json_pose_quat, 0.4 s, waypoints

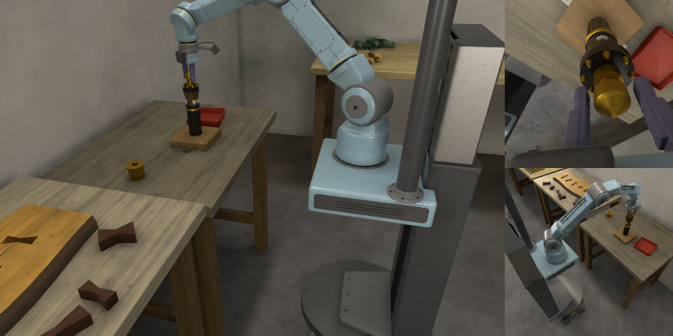R 648 -122 1032, 0 0 -100, 78 -63 -1, 40. Base. Camera 68 1087 1419, 26 -83 -49, -96 -28 -3
{"arm": {"position": [0.648, -0.122, 1.032], "rotation": [0.003, -0.901, -0.433, 0.001], "gripper": 0.040}, "base": [0.000, 0.000, 0.000]}

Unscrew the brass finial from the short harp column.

{"arm": {"position": [0.663, -0.115, 1.032], "rotation": [0.002, -1.000, -0.012, 0.002]}}
